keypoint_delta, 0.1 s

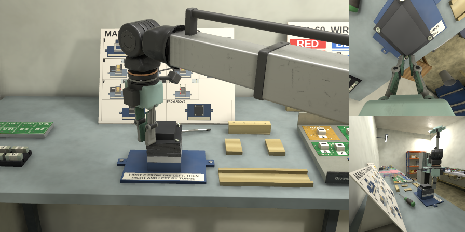R -71 401 776, 0 100 0, 73 0 -69, 13. Base. Camera 505, -1 41 91, 100 2 0

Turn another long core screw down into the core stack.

R505500496491500483509500520 B500500500
